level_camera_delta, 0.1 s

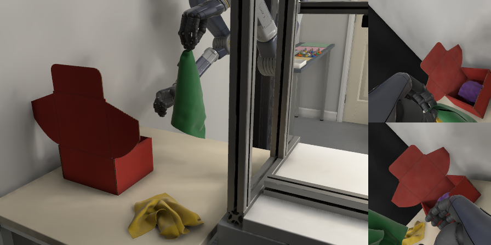R -50 373 1219, 30 13 -94, -95 1 -30, 41, tips 15 19 124, 21 75 126, 4 75 126, -13 75 122, -28 78 109. L 13 153 1083, -22 97 -10, 87 24 42, 0, tips 15 -41 123, 21 -56 125, 4 -56 125, -13 -52 122, -27 -54 110. Base. Camera 549, -1 34 94, 100 3 0

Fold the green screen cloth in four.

R501502500500500500499t500500500i500500500m500500500r500501500l500500500 L501501499500497500499t501498499i500502499m500499500r500499500l500500500 B500500500
